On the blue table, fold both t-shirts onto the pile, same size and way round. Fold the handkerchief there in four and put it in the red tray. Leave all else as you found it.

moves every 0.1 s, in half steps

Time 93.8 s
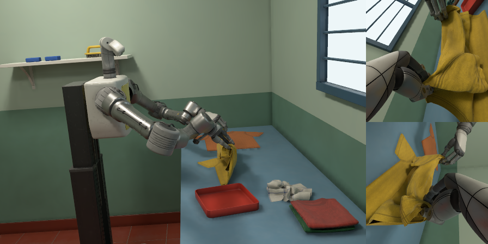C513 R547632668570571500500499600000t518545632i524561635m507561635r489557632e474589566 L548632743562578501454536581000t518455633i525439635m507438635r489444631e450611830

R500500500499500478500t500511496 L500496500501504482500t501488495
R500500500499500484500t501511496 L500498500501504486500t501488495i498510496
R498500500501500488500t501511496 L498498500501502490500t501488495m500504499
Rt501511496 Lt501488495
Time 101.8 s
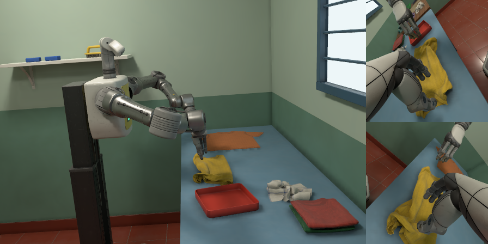C513 R513639672511599500504499600054t513516634i525586636m507586636r489586631e478573564 L508639749511599500480503598049t514480633i525416635m506414635r489414631e453561843

R536498564502506504500 L498500498498496504500t500502500m500501500
R536498564502506504500 L500502498498496504500
R534500562502506504500 L500502498500496504500
R532500562502504502500 L498502498500496504500
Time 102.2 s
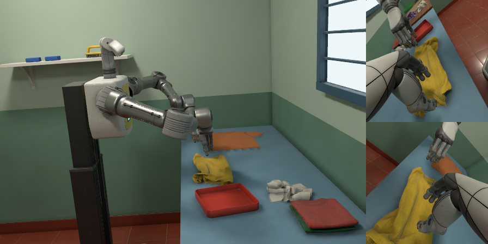C513 R521639686507600501508499600053t513516634i525586636m507586636r489586631e489577576 L508640749508600499477503597053t513484634i525414635m506414635r489414631e453562843

R532498562504504502500 L498502498498496504500
R530500562504506502500 L498504496498496504500
R530500562502506502500t500499500 L498504496500496504500
R530500562502506502500 L498504496500496504500
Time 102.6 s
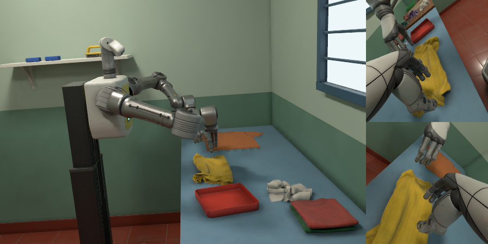C513 R528640700504600502512498599054t513516634i525586636m507586636r489586631e497581589 L508641748505600498474503597054t513484634i525414635m506414635r489414631e454563843

R528500562502506504500 L498504494498496504500
R526500562502506504500e528508562 L498504494498496504500
R524500562504506502500e526504562 L498506494500496504500
R523500559504506502500e523506559 L498506494500496504500
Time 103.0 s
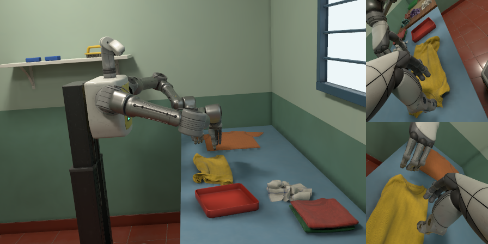C513 R534640713501600503516497599054t513516634i525586636m507586636r489586631e503582602 L508642748502600497471503596054t513484634i525414635m506414635r489414631e455564842

R523502559502506502500 L498508494500494502500
R523506559502506500500 L500508492500494500500
R521512559502504498500 L501512490500494500500
R519518559502504498500 L501516488500494500500
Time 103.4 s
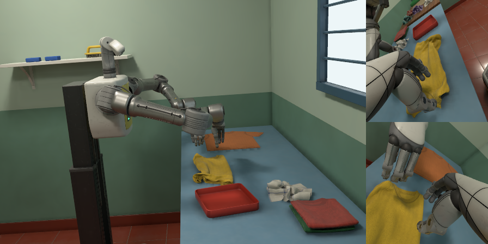C513 R538643727500600504520497598054t513516634i525586636m507586636r489586631e506585615 L508645746501600497467503594054t513484634i525414635m506414635r489414631e456567842

R519526559502506498500 L501520486500494500500
R517532559502506498500 L501524484500494500500
R517536557502506498500 L501528482500494498500
R515538557 L501530482500494498500
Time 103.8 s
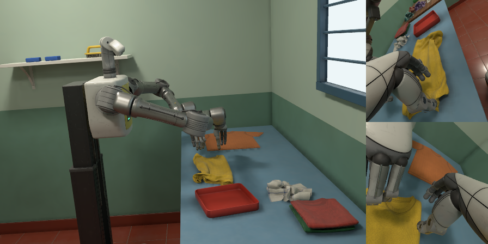C513 R543650740500600504524496597054t513516634i525586636m507586636r489586631e507590629 L509651743501600497463503593054t513484634i525414635m506414635r489414631e457574840

R513536553502504498500 L499526482
R509532545502504498500 L499524484500496500500
R506526532 L501518488
R503518520500502498500 L499512490500498500500
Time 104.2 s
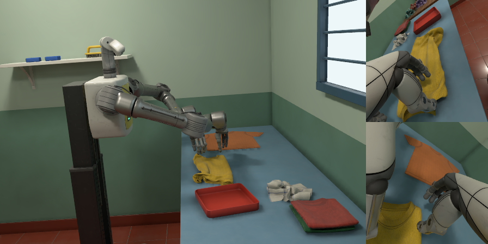C513 R545657749500600505525495597054t513516634i525586636m507586636r489586631e506594641 L510656741501600497460503592054t513484634i525414635m506414635r489414631e458581838

R499508510 L498504494500498498500
hold
R498498498502500498500
hold
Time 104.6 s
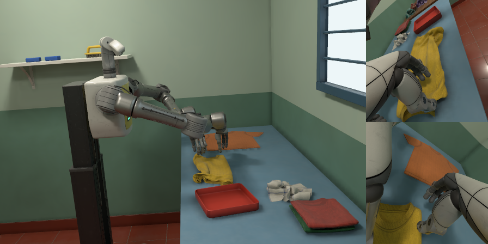C513 R545657750501600505526495596054t513516634i525586636m507586636r489586631e505595642 L510656740501600497460503591054t513484634i525414635m506414635r489414631e458583838

hold
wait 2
R496496498
hold
R498496498 L498498496
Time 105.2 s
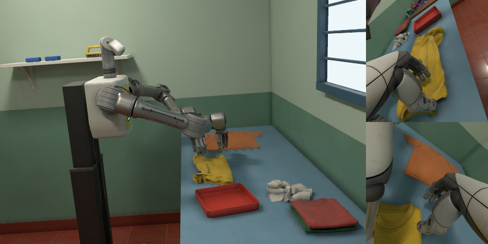C513 R545657750501600505526495596054t513516634i525586636m507586636r489586631e505595642 L510656740501600497460503591054t513484634i525414635m506414635r489414631e458583838

hold
hold
hold
R496500498 L496502498
R496504498498500500500 L496506498
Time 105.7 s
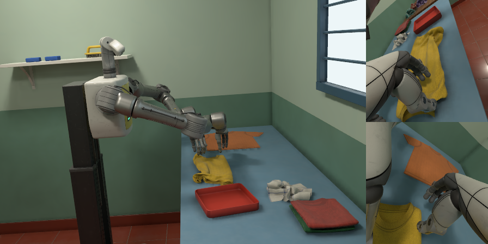C513 R545657750501600505526495596054t513516634i525586636m507586636r489586631e505595642 L510657740502600497460503591054t513484634i525414635m506414635r489414631e458583838

R496510496496500500500 L496510498498502500500
R498514496496500502500 L496514498
R498516496496500502500 L496520498498502500500
R498518498496498502500 L496522498496502498500
